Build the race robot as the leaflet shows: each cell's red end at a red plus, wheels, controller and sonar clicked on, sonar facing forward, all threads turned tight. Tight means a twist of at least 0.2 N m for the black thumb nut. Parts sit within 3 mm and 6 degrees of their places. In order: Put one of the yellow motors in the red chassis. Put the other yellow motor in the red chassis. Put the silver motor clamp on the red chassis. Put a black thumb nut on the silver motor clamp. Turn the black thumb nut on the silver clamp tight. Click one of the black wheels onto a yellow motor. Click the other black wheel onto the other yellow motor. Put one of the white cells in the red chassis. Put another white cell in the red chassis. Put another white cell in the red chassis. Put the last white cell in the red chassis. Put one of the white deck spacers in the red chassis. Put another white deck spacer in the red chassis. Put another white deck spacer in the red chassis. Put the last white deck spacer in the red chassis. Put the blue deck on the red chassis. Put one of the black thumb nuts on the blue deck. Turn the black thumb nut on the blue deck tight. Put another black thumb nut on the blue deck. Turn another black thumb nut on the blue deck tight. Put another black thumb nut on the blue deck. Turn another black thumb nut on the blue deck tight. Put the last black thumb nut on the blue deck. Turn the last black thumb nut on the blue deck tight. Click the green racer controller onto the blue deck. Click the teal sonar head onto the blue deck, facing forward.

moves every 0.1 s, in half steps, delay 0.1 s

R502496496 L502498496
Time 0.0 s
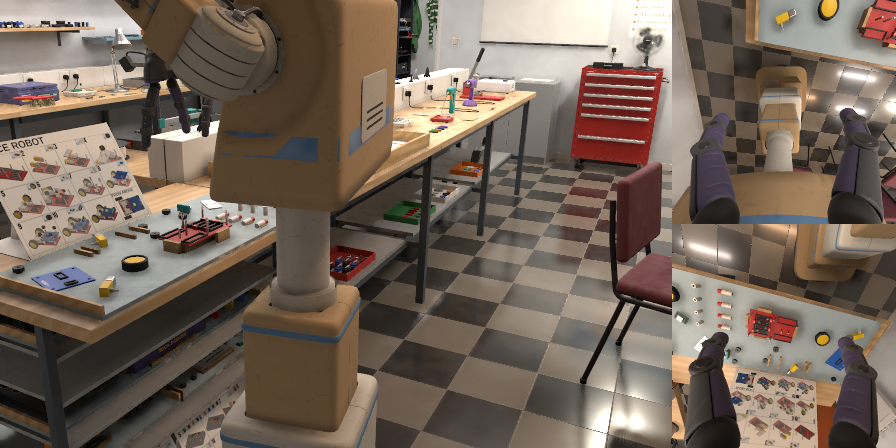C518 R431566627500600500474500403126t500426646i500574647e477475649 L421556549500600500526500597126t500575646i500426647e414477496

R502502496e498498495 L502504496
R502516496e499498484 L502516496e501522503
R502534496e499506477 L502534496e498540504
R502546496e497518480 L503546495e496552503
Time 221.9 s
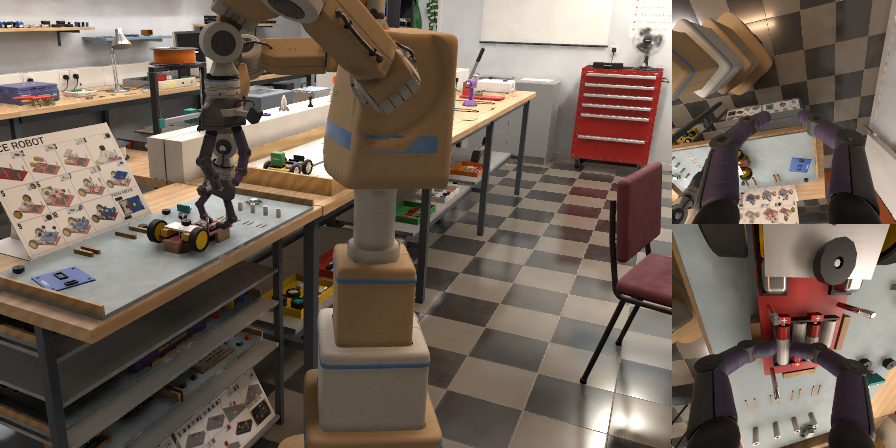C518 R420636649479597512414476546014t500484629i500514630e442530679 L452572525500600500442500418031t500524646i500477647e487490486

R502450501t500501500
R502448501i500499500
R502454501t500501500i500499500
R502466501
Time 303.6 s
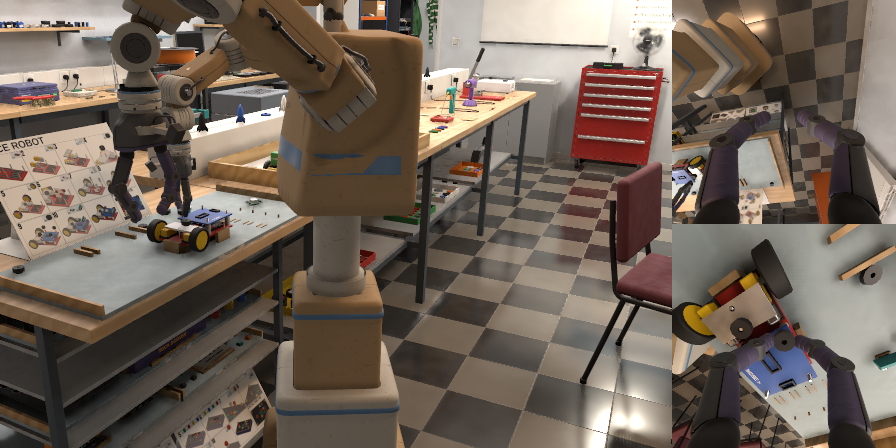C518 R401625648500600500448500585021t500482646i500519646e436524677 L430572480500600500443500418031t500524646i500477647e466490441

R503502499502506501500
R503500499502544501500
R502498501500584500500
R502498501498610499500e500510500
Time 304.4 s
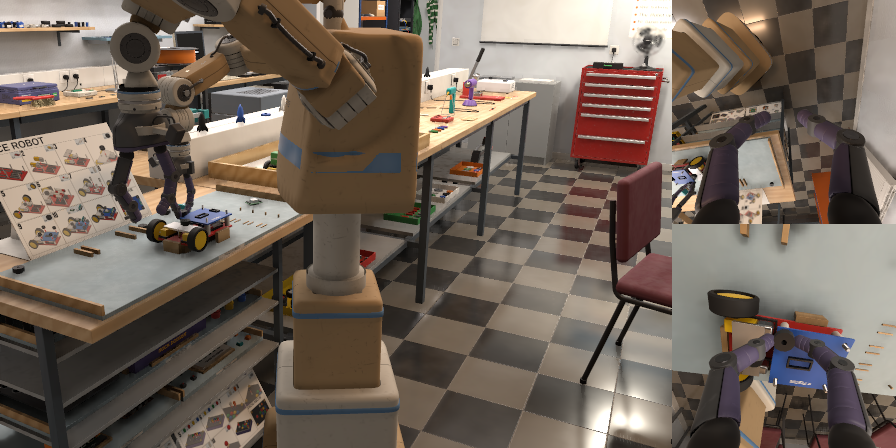C518 R401625648500600500543500590020t500482646i500518646e436528678 L430572480500600500443500418031t500524646i500477647e466489440

R504498502502612501500t500514494i500482493
R504498502502612501500t500515494i500482493
R504498502500612500500e498510499
R504498502500614500500
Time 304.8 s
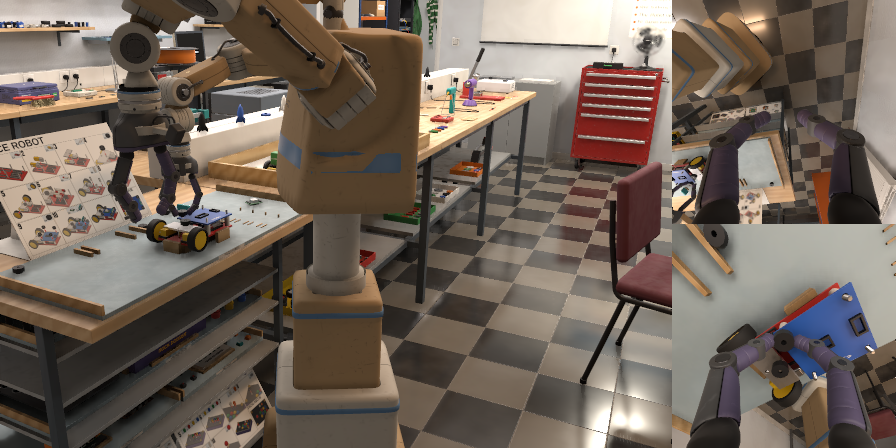C518 R401625648500600500595500533020t500482646i500518646e437531679 L430572480500600500443500418031t500524646i500477647e466489440

R504498502500614500500
R504498500500614500500
R504498500500614500500
R504498500500612500500e497508496
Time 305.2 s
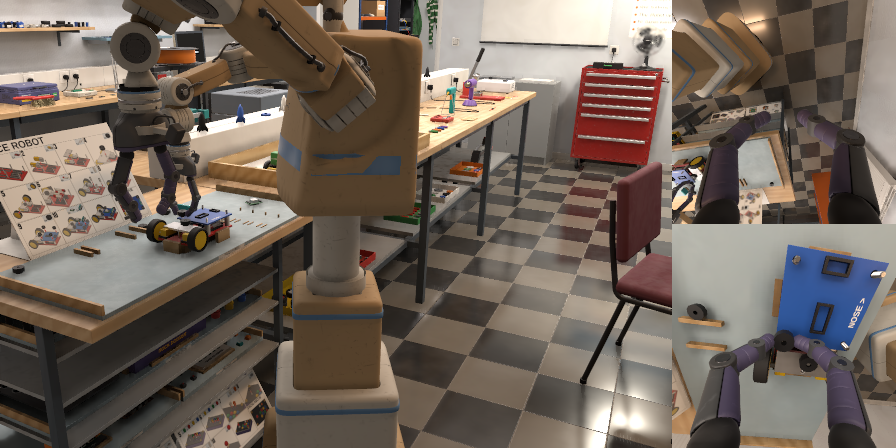C518 R401625648500600500589501455019t500482646i500518646e438533679 L430572480500600500443500418031t500524646i500477647e466490441

R504498500500614500500
R504498500500614500500e497496496
R504498500500614500500
R504498500500612500500e497500496
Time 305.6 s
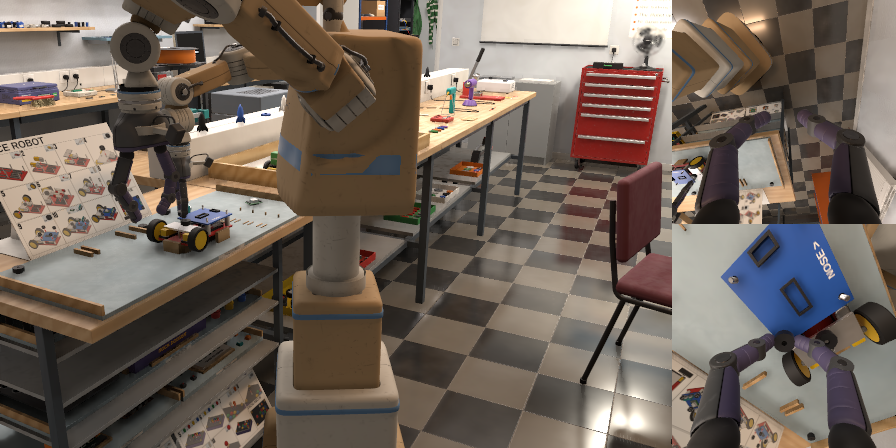C518 R401625648499600500529501404019t500482646i500518646e438534680 L430572480500600500443500418031t500524646i500477647e466490441

R504498500500612500500e497496496
R504498500500612500500
R503498499500612500500
R503498499499614502500e496498495
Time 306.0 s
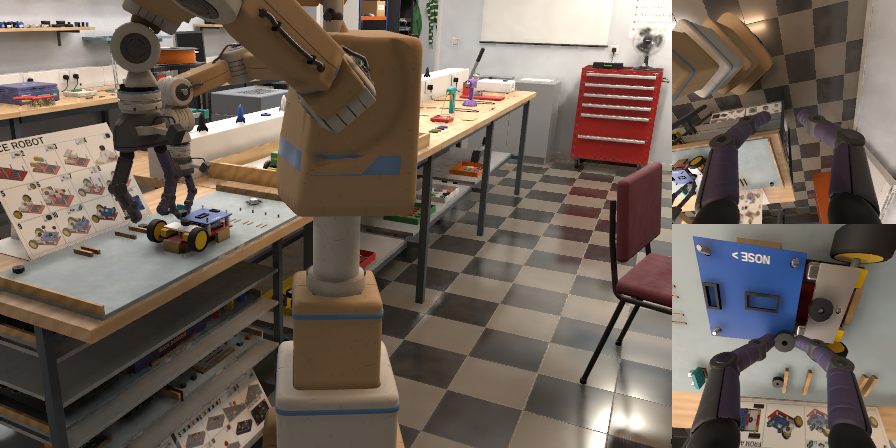C518 R401626648500600501452500412019t500483646i500519646e438534679 L430572480500600500443500418031t500524646i500477647e466490441

R503496499499614502500
R503496499499612502500
R503498499498612499500e496498495
R503498499500612500500
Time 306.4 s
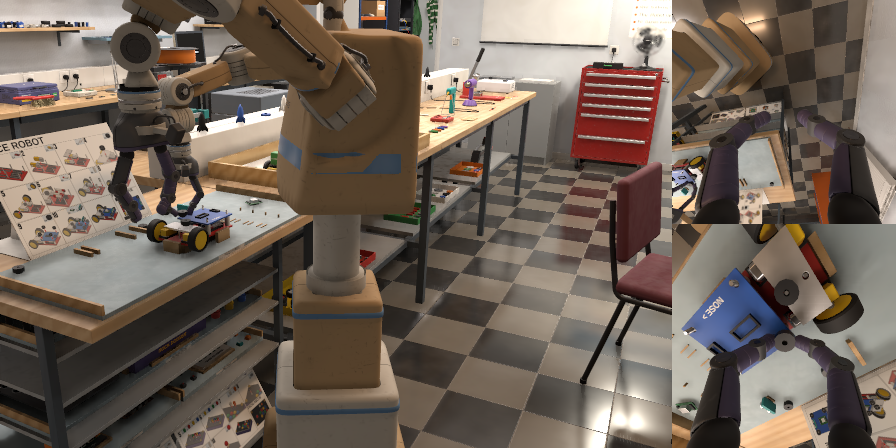C518 R401626648499600500403500474019t500483646i500519646e438535680 L430572480500600500443500418031t500524646i500477647e466490441

R502496501500604500500
R503496499500572500500
hold
hold
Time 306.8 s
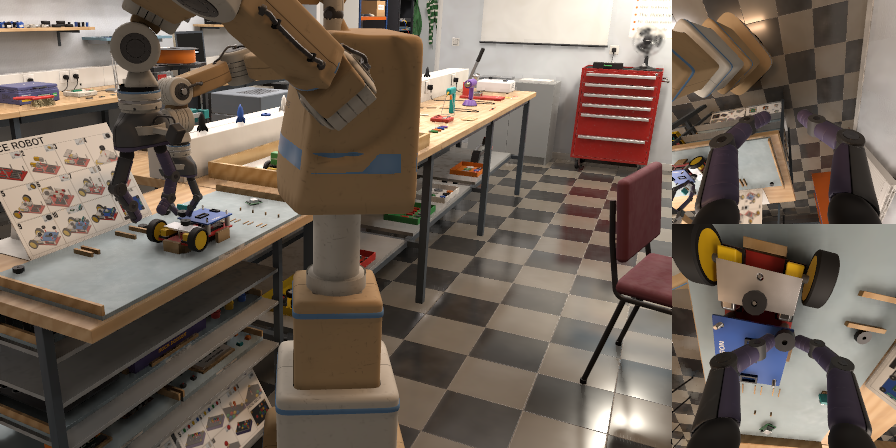C518 R401626648500600500406500533019t500483646i500519646e438535680 L430572480500600500443500418031t500524646i500477647e466490440

hold
Rt500507498i500490497
Rt500499500i500499500
Rt500498500i500502500
R502498501t500496500i500504500
hold
Ri500503500
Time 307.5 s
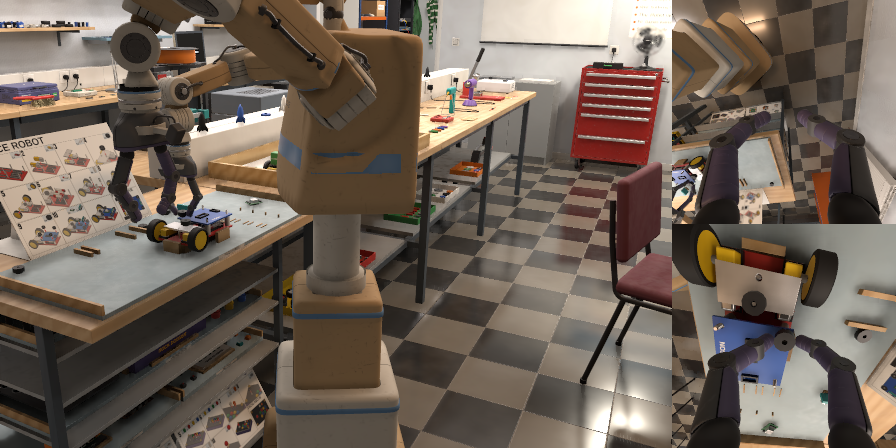C518 R401625648500600500406500533024t500480646i500521647e438535680 L430572480500600500443500418031t500524646i500477647e466490440

Rt500498500i500501500
hold
R501494498
R500490500t500499500
R500488500499476502500
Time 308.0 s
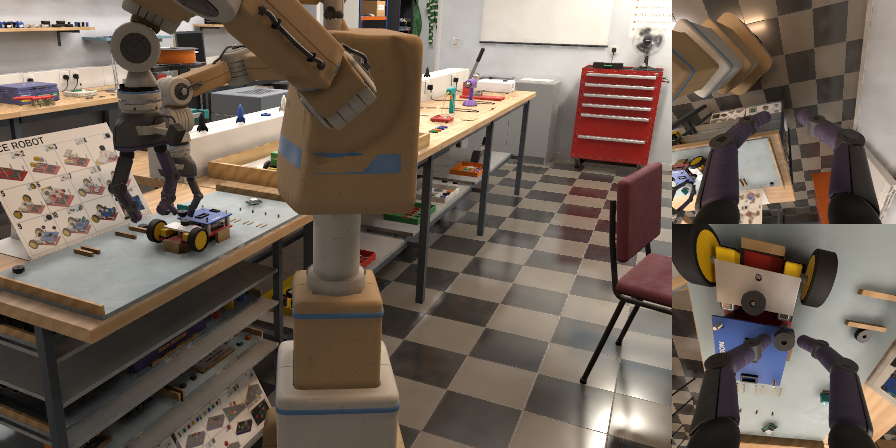C518 R401625648500600500406500533030t500477646i500523647e438535679 L430572480500600500443500418031t500524646i500477647e466490441

R500492500500434500500e494486495
R503496499500402500500e492484494
R501498498500390500500
R503498499500386500500
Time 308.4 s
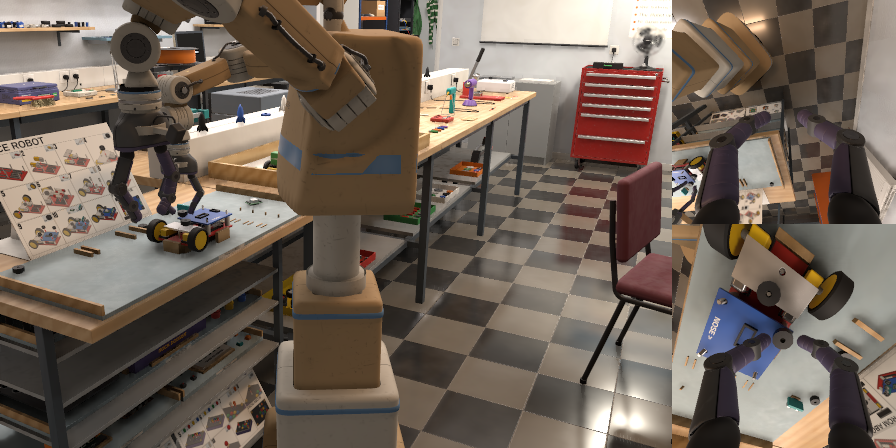C518 R400624648500600500401500485031t500476646i500523647e437533679 L430572480500600500443500418031t500524646i500477647e466490441

R503496499500386500500
R503496499500388500500e492488494
R502498501500386500500
R502498501500388500500
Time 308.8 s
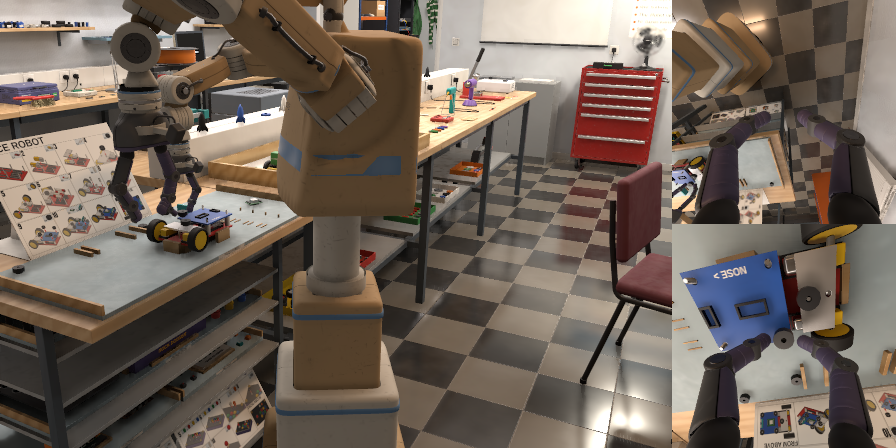C518 R400624648500600500442500419031t500476646i500523647e437531679 L430572480500600500443500418031t500524646i500477647e466490441

R503496499500386500500e493484492
R503496499500386500500
R503496499502386501500
R503498499500384500500
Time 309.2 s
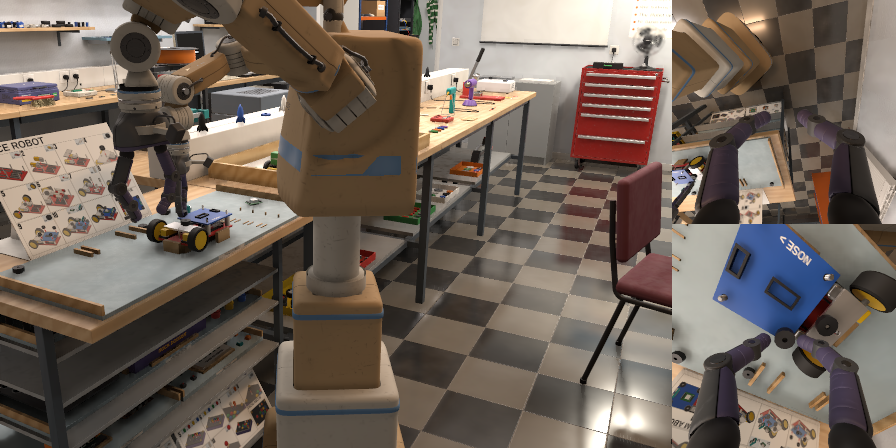C518 R400624648500600500518500402031t500476646i500523647e436528678 L430572480500600500443500418031t500524646i500477647e466490441

R503498499500388500500
R502498501500388500500e492482489
R503496499500388500500
R503496499500388500500e495494493
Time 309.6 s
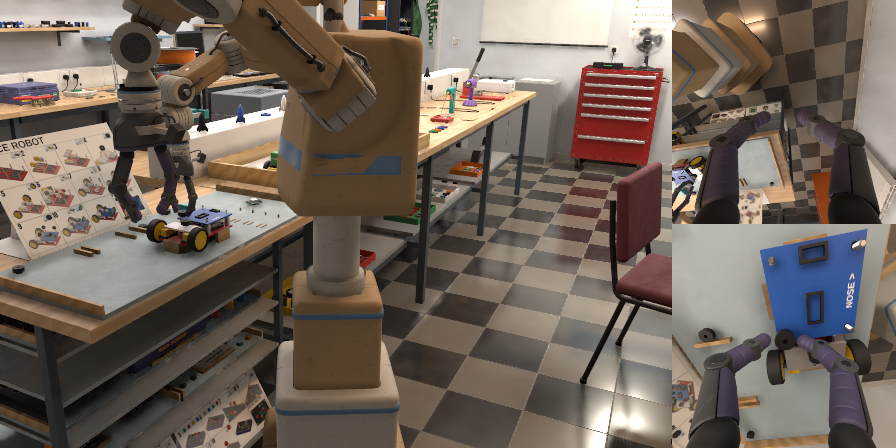C518 R400624648500600500583500445031t500476646i500523647e436525677 L430572480500600500443500418031t500524646i500477647e466490441

R503498499500386500500
R502498501499386502500e500504500
R503496499499386502500
R503496499500386500500
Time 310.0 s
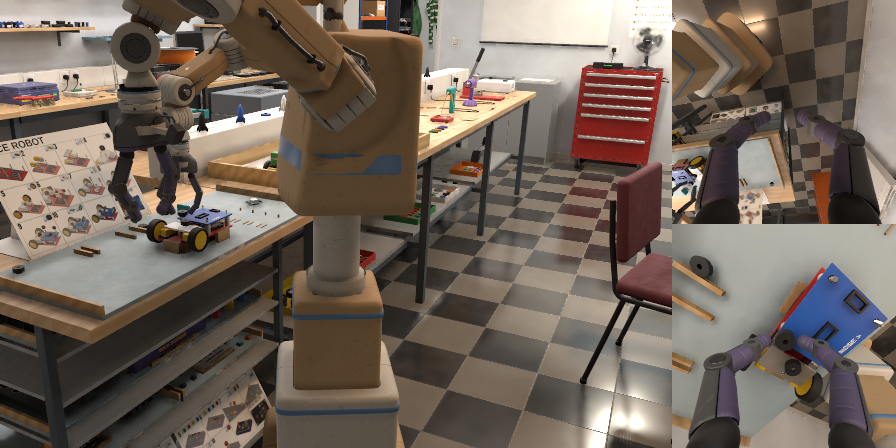C518 R400624648500600500598500520031t500476646i500523647e435524677 L430572480500600500443500418031t500524646i500477647e466490441

R503496499502384501500e497506496
R502498501502388501500
R504498502500388500500
R502496501500384500500e498500499
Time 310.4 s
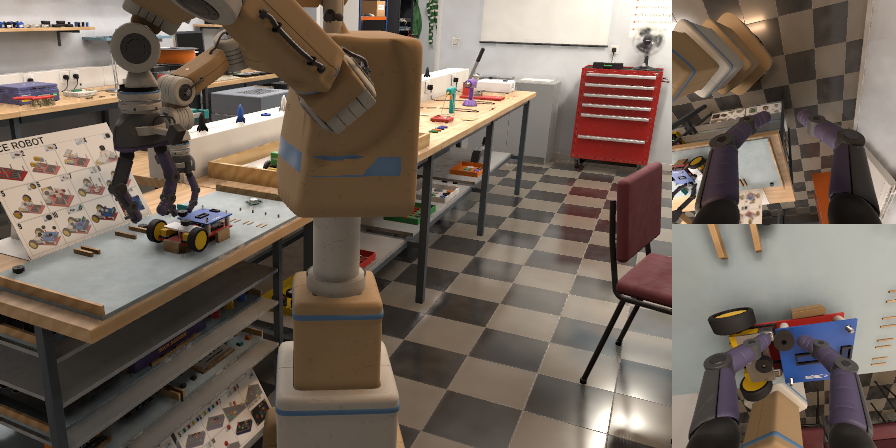C518 R400624648500600500553500585031t500476646i500523647e436524677 L430572480500600500443500418031t500524646i500477647e466490441

R503496499500388500500
R503498499500388500500
R501498498500388500500
R503500499500408500500
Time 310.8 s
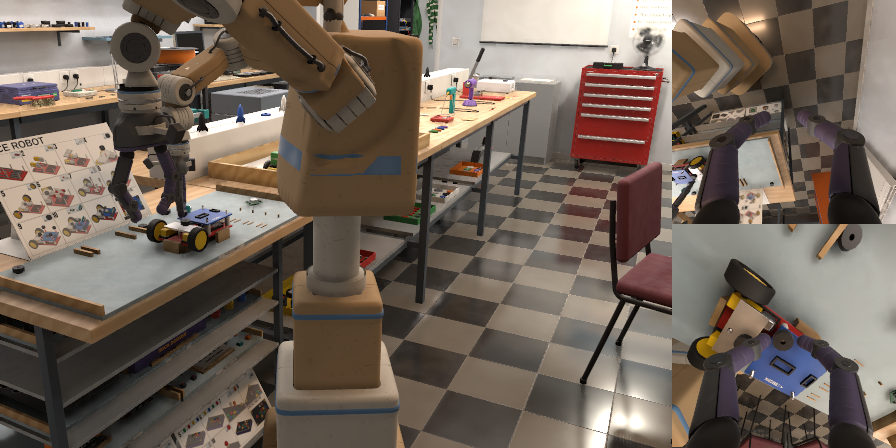C518 R400624648500600500476500597031t500476646i500523647e435524677 L430572480500600500443500418031t500524646i500477647e466490441

R503502499500454500500
R502504501
hold
hold
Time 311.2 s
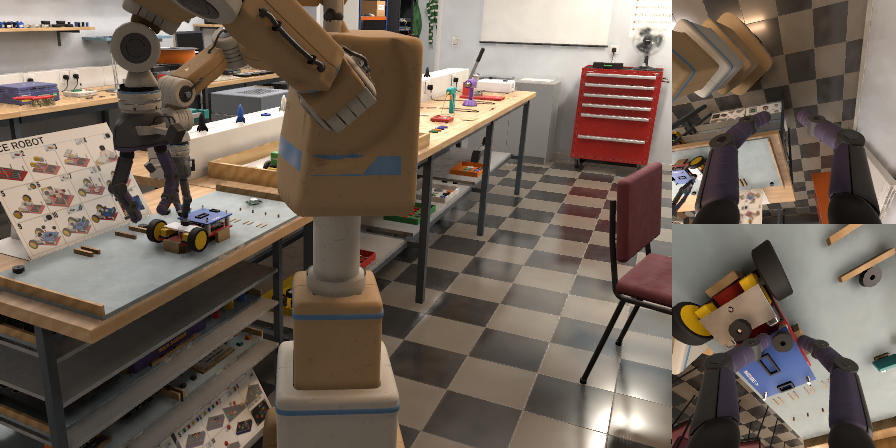C518 R400625648500600500448500585031t500476646i500523647e435523676 L430572480500600500443500418031t500524646i500477647e466490441

hold
Rt500506500i500494500
hold
hold
Rt500500499i500494500
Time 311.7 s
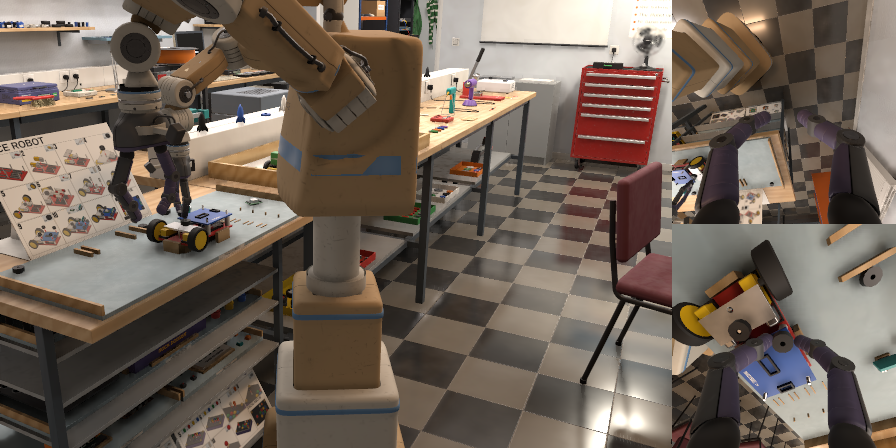C518 R400625648500600500448500585023t500480647i500519647e435523676 L430572480500600500443500418031t500524646i500477647e466490441

Ri500494499
Rt500505498i500495498
Rt500512497i500490496
Rt500517495i500484493
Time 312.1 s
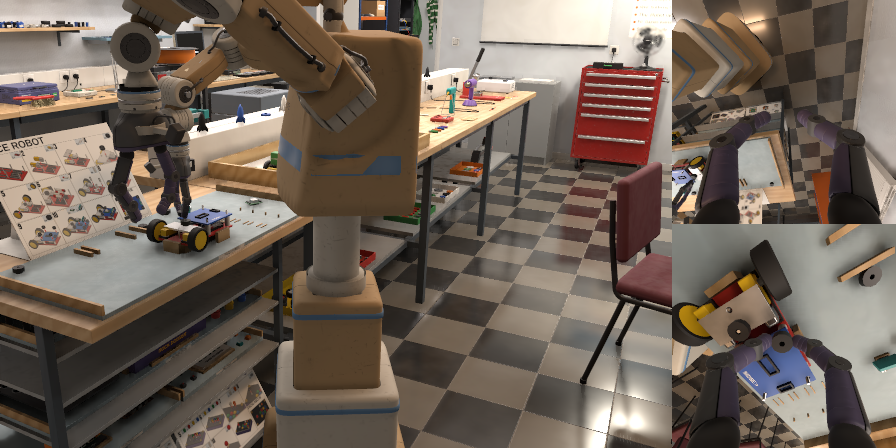C518 R400625648500600500448500585021t500479646i500516647e435523676 L430572480500600500443500418031t500524646i500477647e466490441

R503496499500524500500i500482492
R503496499500566500500i500481492
R504496502500600500500
R504496502500610500500
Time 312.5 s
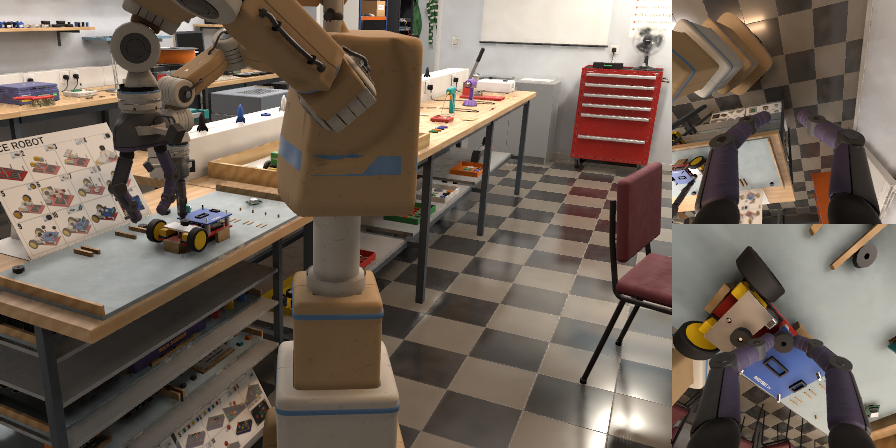C518 R400625648500600500475500597018t500482646i500517647e435524676 L430572480500600500443500418031t500524646i500477647e466490441

R503496499500612500500e499508502
R503496499500612500500
R503496499500616500500
R503496499500612500500
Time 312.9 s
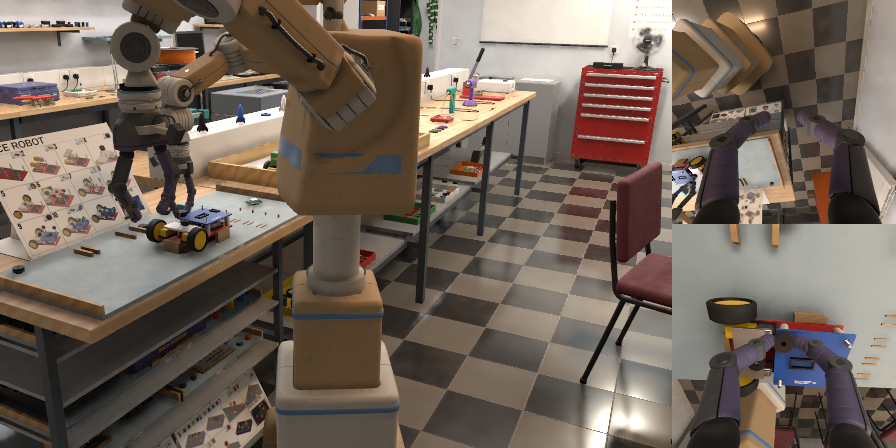C518 R400625648500600500552500586018t500482646i500517647e436526677 L430572480500600500443500418031t500524646i500477647e466490441

R503496499502614501500
R503496499502614501500
R501496498500612500500
R501496498499612502500
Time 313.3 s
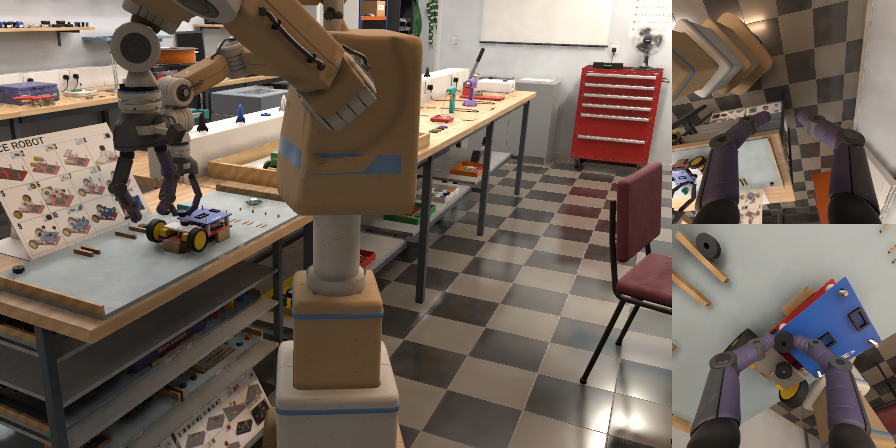C518 R401625648500600500597500522018t500482646i500517647e437530678 L430572480500600500443500418031t500524646i500477647e466490441

R501496498499614502500e498506499
R503496499500614500500
R503496499500614500500
R503496499500612500500
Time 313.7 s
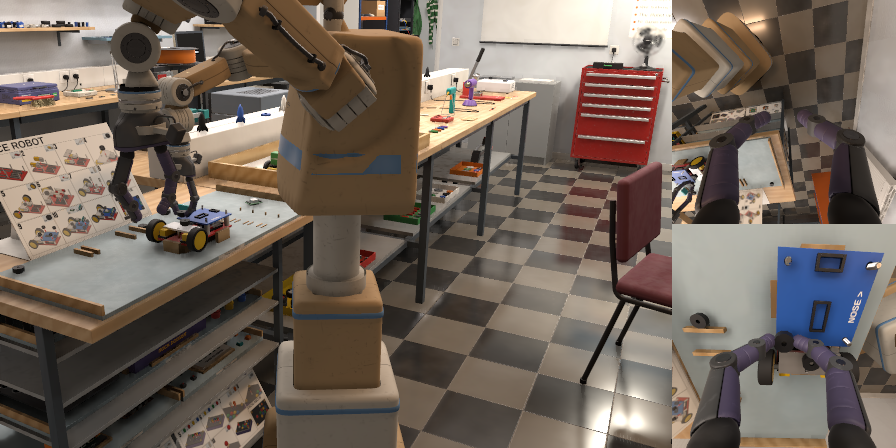C518 R401625648500600500584500446018t500482646i500517647e437532679 L430572480500600500443500418031t500524646i500477647e466490441

R502496501500614500500
R500496500500612500500
R500496500500612500500e497500496
R500496500500612500500
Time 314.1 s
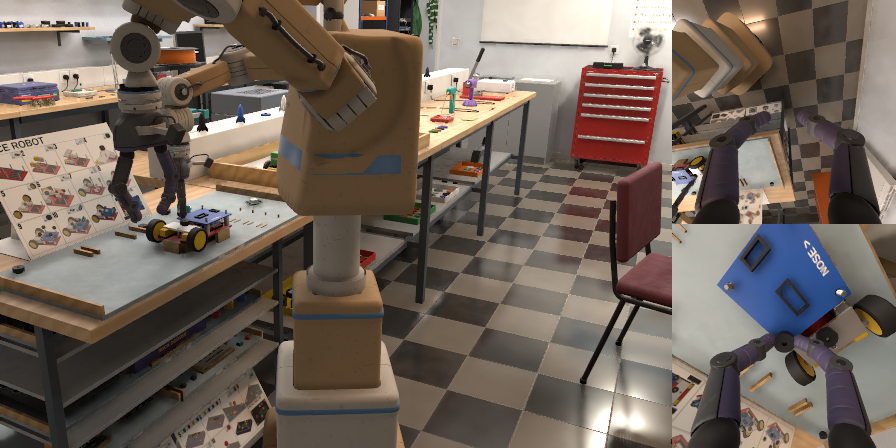C518 R401626648500600500520500402018t500483646i500518647e438535679 L430572480500600500443500418031t500524646i500477647e466490441

R502496501500614500500e496498495
R502496501500614500500e496494495
R502496501500616500500
R500496500501614503500i500479491
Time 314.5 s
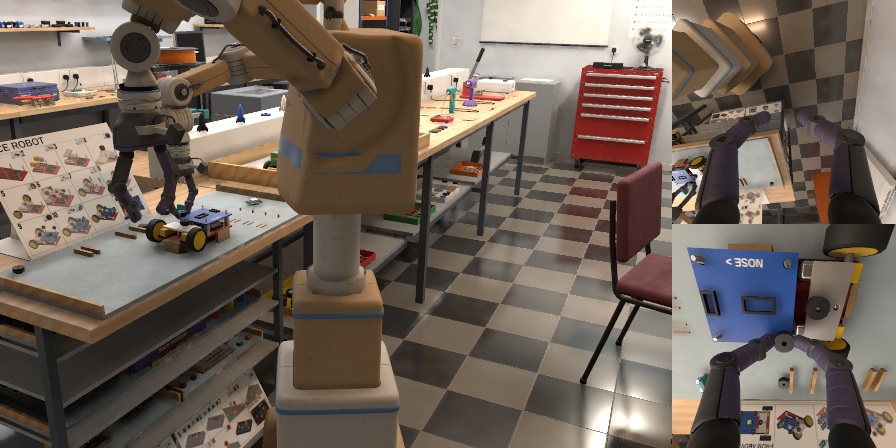C518 R401626648500600500444500417018t500482646i500517647e438534679 L430572480500600500443500418031t500524646i500477647e466489441

R500496500501616503500e498498499
R502496501500614500500
R502496501500612500500e497498496
R501496503500614500500
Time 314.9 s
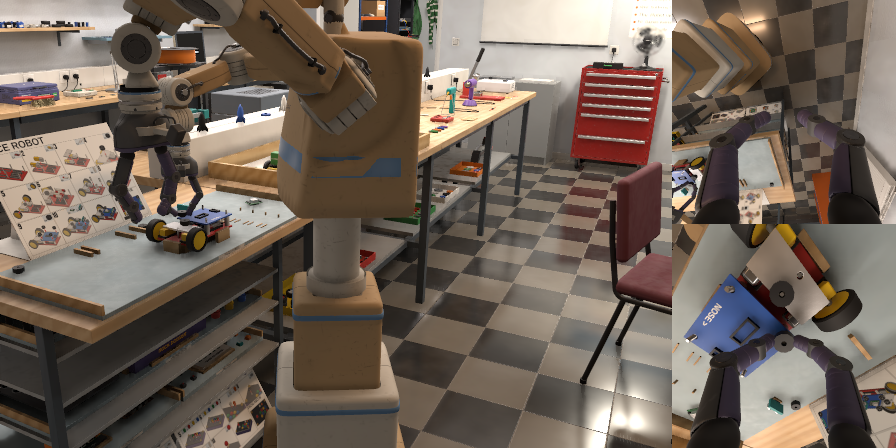C518 R401626648500600500401500484018t500482646i500517647e438534679 L430572480500600500443500418031t500524646i500477647e466491441

R502496501500588500500
R502496501500548500500
hold
hold
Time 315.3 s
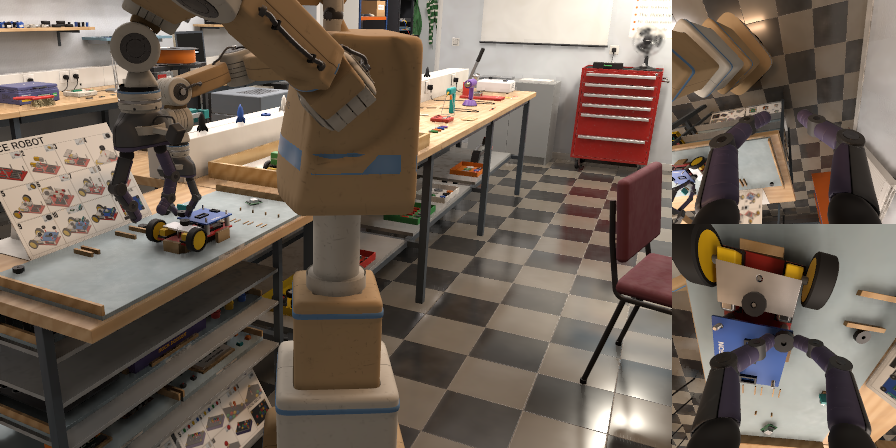C518 R400626648500600500406500533018t500482646i500517647e438535679 L430572480500600500443500418031t500524646i500477647e466490441

hold
Rt500507497i500489496
Rt500499500i500499500
Rt500498500i500502500
Rt500496500i500504500
Rt500495500i500506500
hold
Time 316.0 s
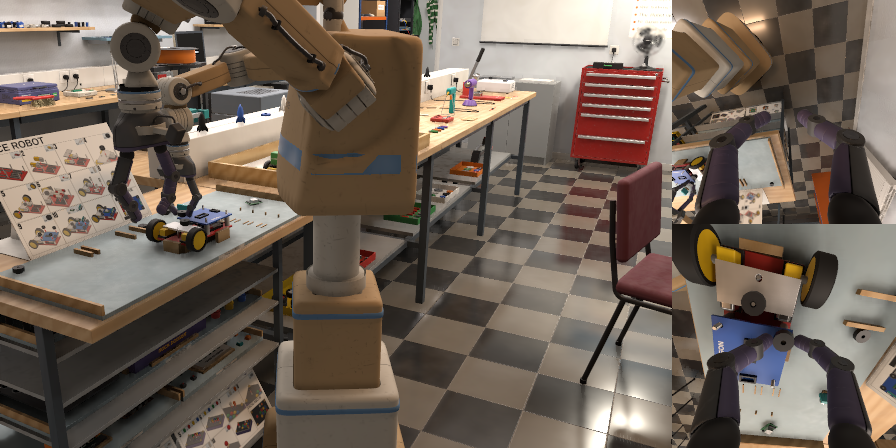C518 R400625648500600500406500533025t500478646i500520647e438535679 L430572480500600500443500418031t500524646i500477647e466490441

Rt500499500i500503500
hold
R503496499
R502492501
R500492500499476502500
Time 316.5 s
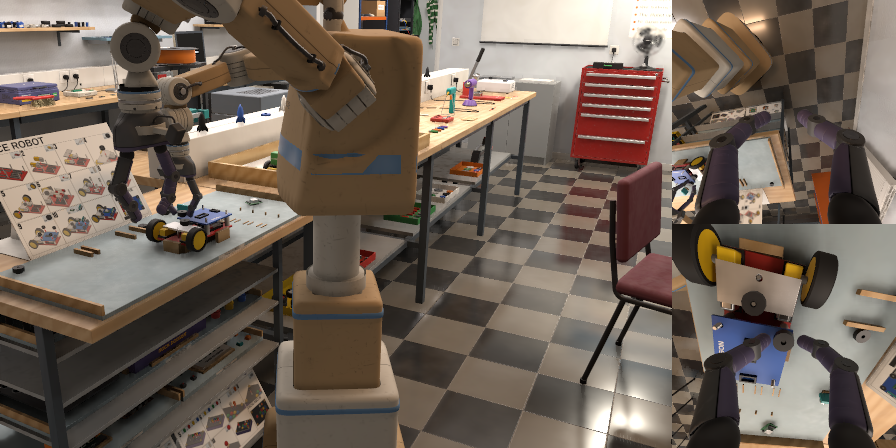C518 R400625648500600500406500533031t500476647i500523647e438535679 L430572480500600500443500418031t500524646i500477647e466490441

R500494500500434500500
R503496499500402500500e492486494
R503496499500388500500
R503496499500386500500
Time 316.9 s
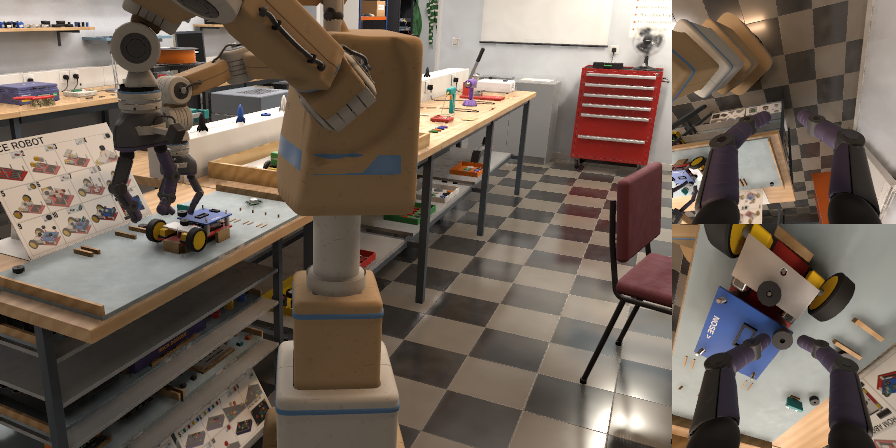C518 R400625648500600500401500484031t500476647i500523647e438534679 L430572480500600500443500418031t500524646i500477647e466490441

R503498499500388500500
R503498499500386500500
R503498499500388500500e493482492
R503496499500386500500
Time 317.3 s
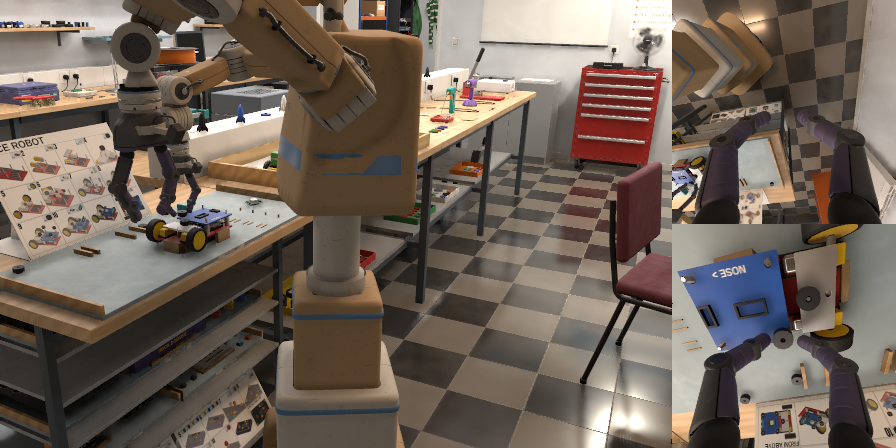C518 R400625648500600500442500419031t500476647i500523647e437532679 L430572480500600500443500418031t500524646i500477647e466490441

R502496501500386500500
R503498499500386500500
R503496499502386501500
R503496499502388501500
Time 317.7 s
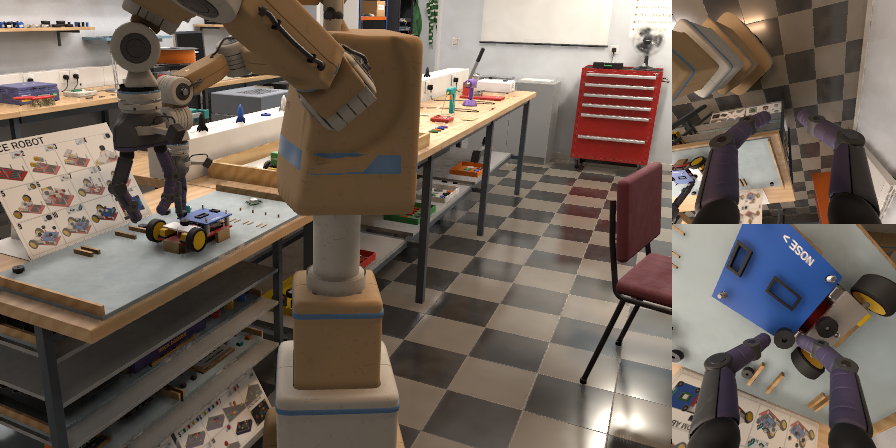C518 R400625648500600500518500402031t500476647i500523647e436529678 L430572480500600500443500418031t500524646i500477647e466490441

R502498501500386500500
R503498499500386500500e493482492
R503496499500388500500
R503496499500388500500
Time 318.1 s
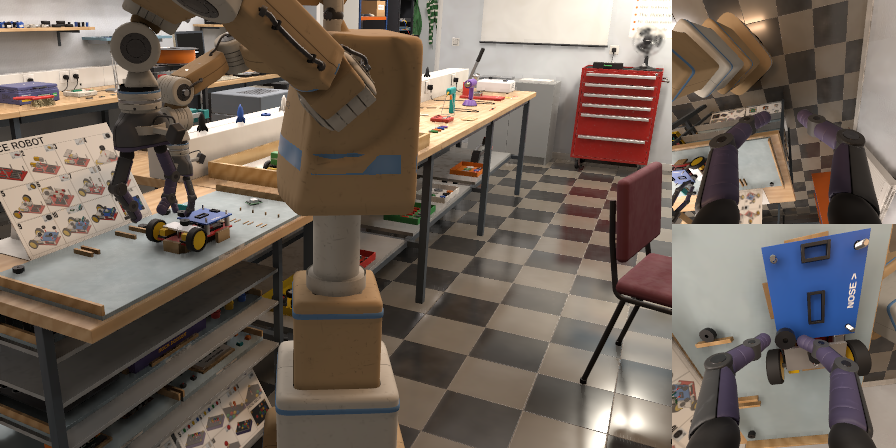C518 R400625648500600500583500445031t500476647i500523647e436526677 L430572480500600500443500418031t500524646i500477647e466490441

R502496501500388500500
R502498501500386500500e496496495
R503498499500388500500e498506499
R504498500500388500500
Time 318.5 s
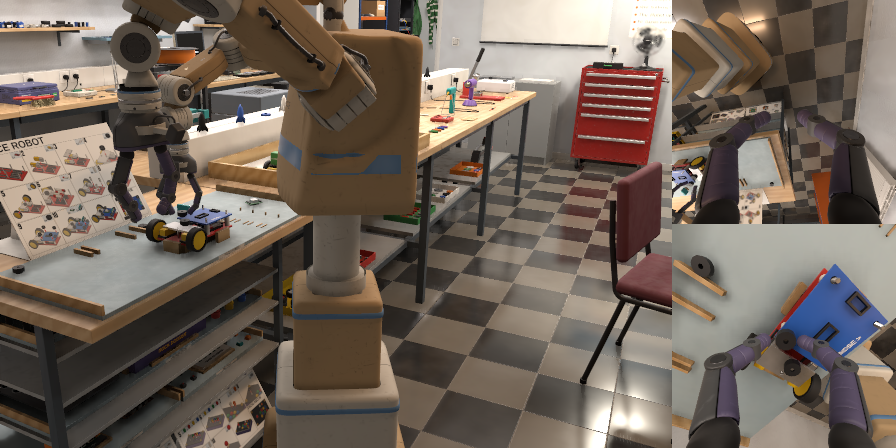C518 R400625648500600500598500521031t500476647i500523647e435524676 L430572480500600500443500418031t500524646i500477647e466490441

R504498500500386500500
R503496499499384502500e500502500
R503496499500386500500
R502498501500386500500e499504502
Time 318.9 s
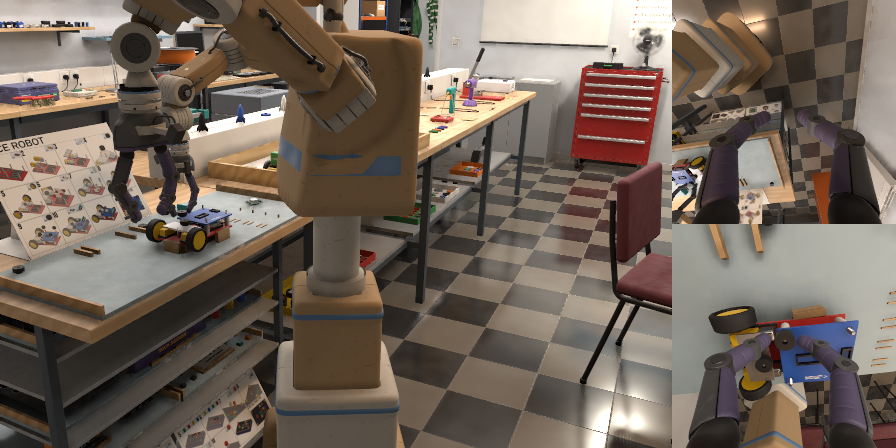C518 R400625648500600500553500585031t500476647i500523647e435524676 L430572480500600500443500418031t500524646i500477647e466490441

R500496500500386500500
R502498501500386500500
R503496499500386500500
R503498499500412500500
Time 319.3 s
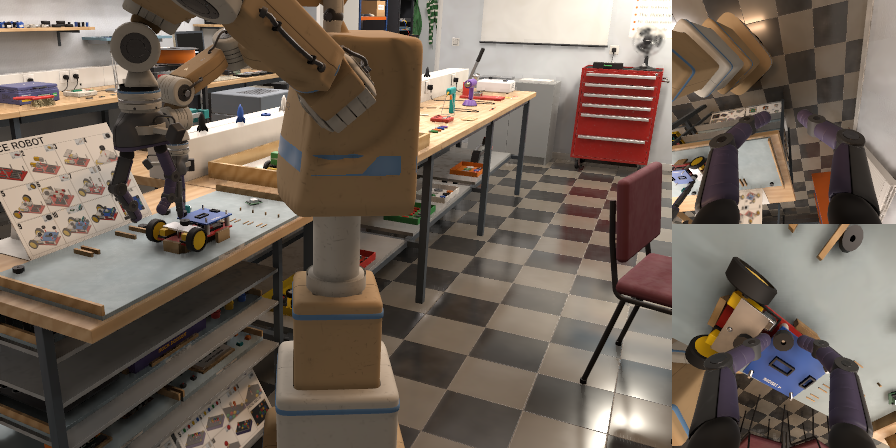C518 R400625648500600500476500597031t500476647i500523647e435524676 L430572480500600500443500418031t500524646i500477647e466490441

R503502499499452502500
R503504499
hold
hold
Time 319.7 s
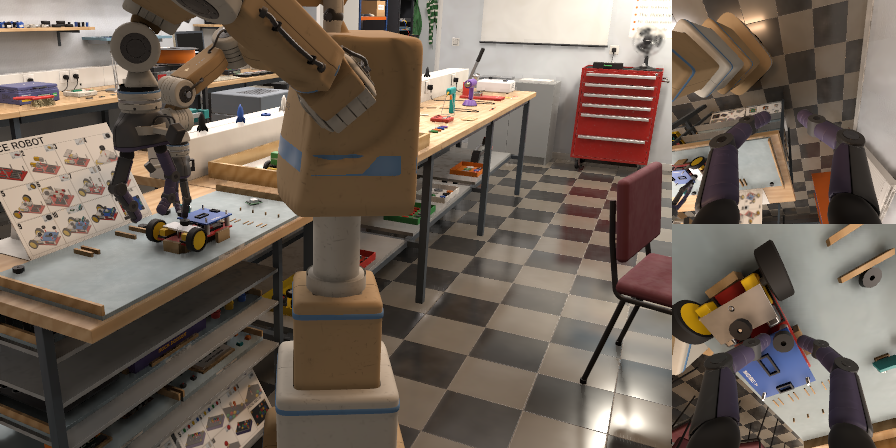C518 R400626648500600500448500585031t500476647i500523647e435523676 L430572480500600500443500418031t500524646i500477647e466490441

hold
Rt500506500i500494500
hold
Rt500506500i500494500
R502498501t500501500i500494500
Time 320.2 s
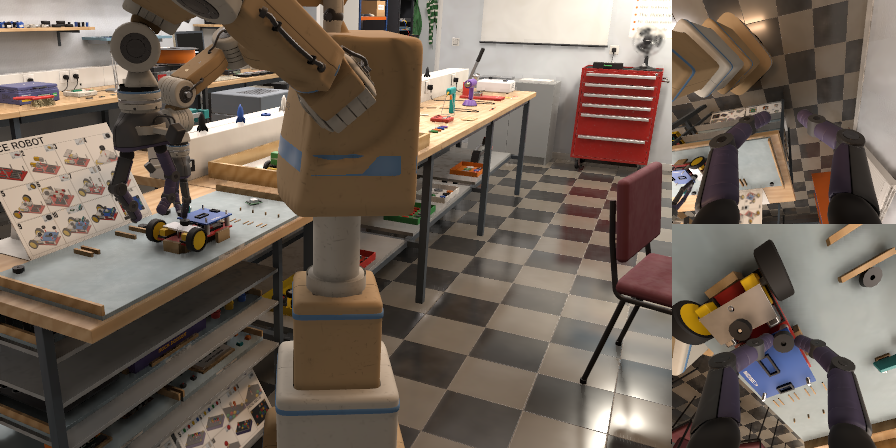C518 R400626648500600500448500585022t500480647i500519647e435523676 L430572480500600500443500418031t500524646i500477647e466490441

Rt500503499i500497499
Rt500508497i500491496
Rt500513495i500485493
Rt500516494i500481492
R502496501500524500500
R502496501500566500500
R502496501500600500500
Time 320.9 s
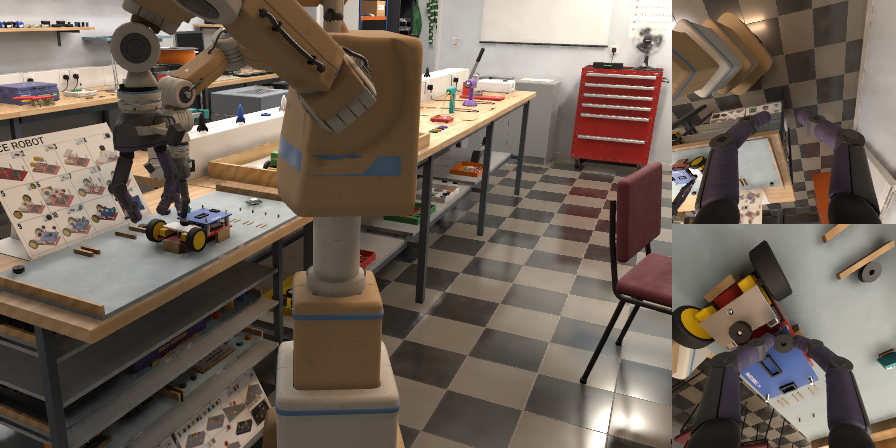C518 R400626648500600500458500591018t500482646i500517646e435523676 L430572480500600500443500418031t500524646i500477647e466490441

R502496501500612500500
R503496499500614500500
R503496499500614500500
R503496499500614500500
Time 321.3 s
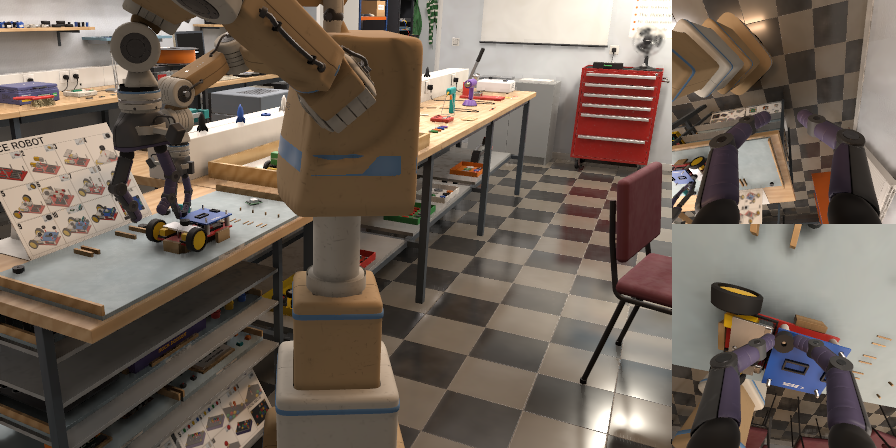C518 R400626648500600500533500594018t500482646i500517646e436526677 L430572480500600500443500418031t500524646i500477647e466490441

R503496499500614500500
R501496498500616500500
R501496498500614500500
R501496498500614500500
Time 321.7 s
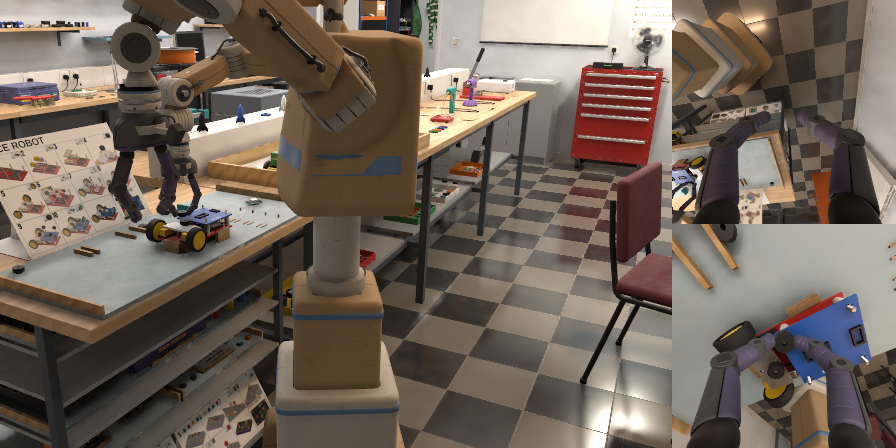C518 R400626648500600500591500541018t500483646i500518647e437530678 L430572480500600500443500418031t500524646i500477647e466490441

R501496498500612500500e496506495
R501496498500614500500
R501496498500614500500
R501496498500614500500
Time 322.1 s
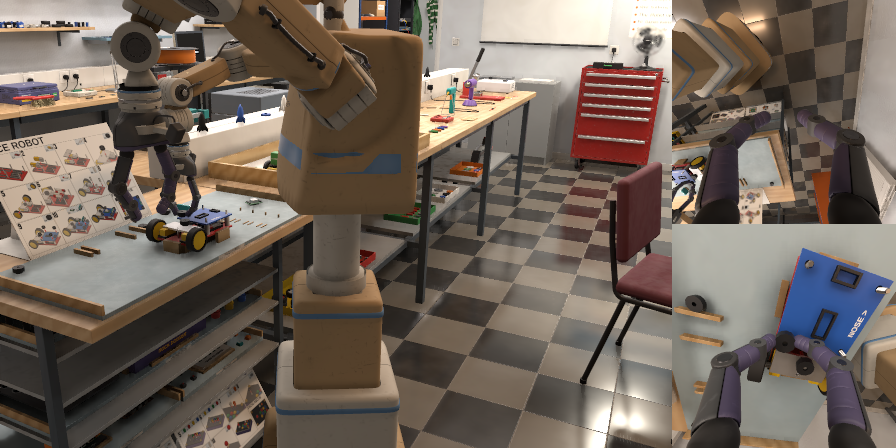C518 R400626648500600500593500464018t500483646i500518647e437532679 L430572480500600500443500418031t500524646i500477647e466490441

R501496498500616500500
R499496497501614503500
R499496497501612503500e496498495
R499496497500614500500
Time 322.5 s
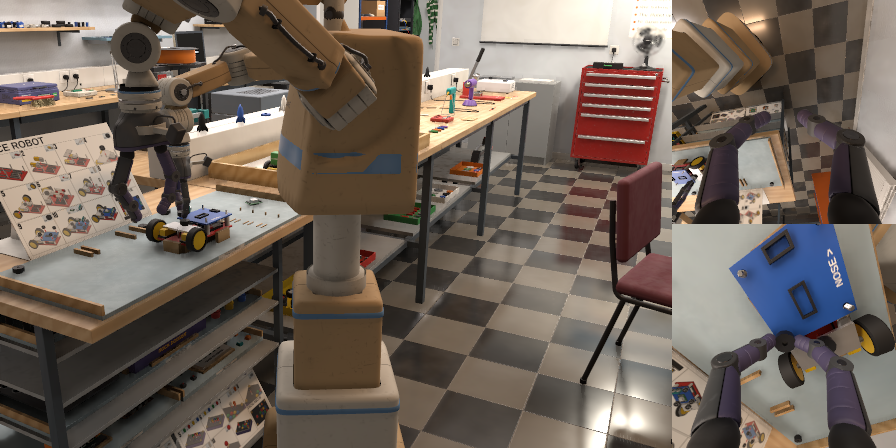C518 R400626648500600500540500408018t500483646i500518647e438535679 L430572480500600500443500418031t500524646i500477647e466490441

R499496497500616500500
R498496499499612502500t500512495i500479491e498498499
R498496499499614502500
R498494499499614502500e498498499
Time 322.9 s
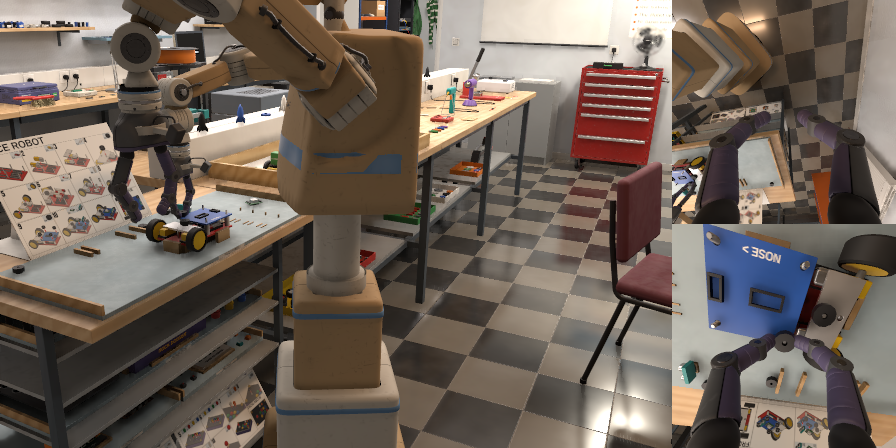C518 R400626648500600500461500408018t500483646i500518646e438535679 L430572480500600500443500418031t500524646i500477647e466490441

R498496499500614500500e497496496
R500496500500614500500
R500494500500614500500e496500495
R499496502502616501500t500514494i500481492
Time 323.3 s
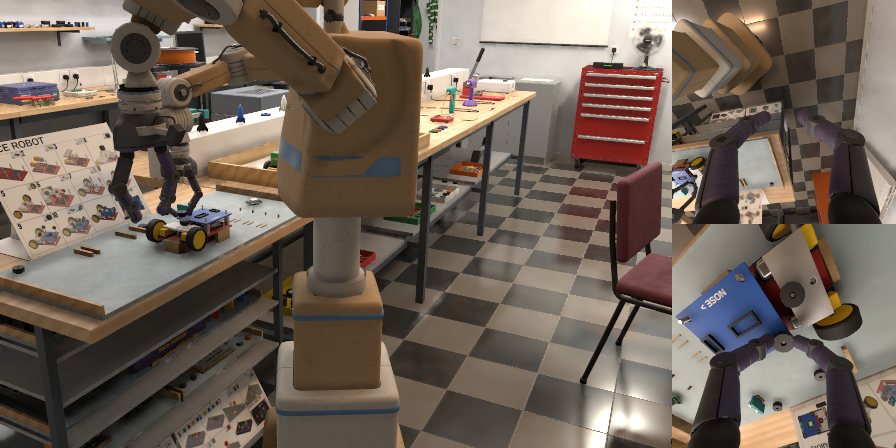C518 R400626648500600500407500464018t500482646i500517646e437535679 L430572480500600500443500418031t500524646i500477647e466490441

R499496502501612503500
R501496503499590502500
R501496503500548500500
hold
